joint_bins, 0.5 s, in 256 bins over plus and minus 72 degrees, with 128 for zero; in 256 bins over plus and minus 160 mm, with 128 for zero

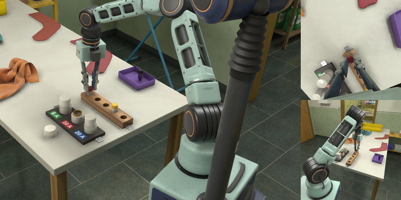R joints 41 44 41 82 -31 64 -149, 581 -152 66, 1 0 -100, -44 -90 -1, 21. Torso joints 274. Base. Camera -319 921 897, 43 -73 -53, -83 -55 8

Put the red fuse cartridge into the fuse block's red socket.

131 120 136 124 131 140 120 0 128 128 128 128
